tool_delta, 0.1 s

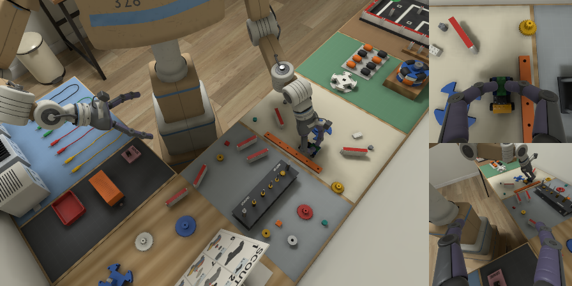R -264 626 487, 75 55 36, 33 16 -93, 126, tips 0 -74 146, 0 74 147. L 284 838 472, 37 86 -34, -67 0 -74, 10, tips 0 15 130, 0 -12 131. Base. Camera 865, -7 85 52, 100 8 0

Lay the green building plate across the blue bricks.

R500500500500500500500 L499503501500500500490t500495497i500510495
